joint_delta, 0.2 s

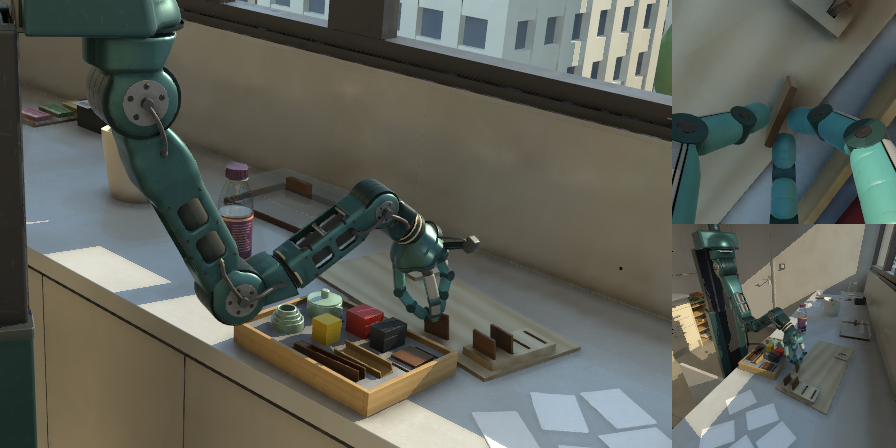R joints -8 20 102 5 -68 164, 594 70 928, 28 -5 -96, -89 -38 -24, 14, tips 0 -20 152, 10 6 152, -12 7 152. Torso joints 695. Base. Camera -145 -1353 1663, 34 87 -35, 94 -34 7

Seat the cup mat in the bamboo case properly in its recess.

R500502504500493501499i500500500m500500500
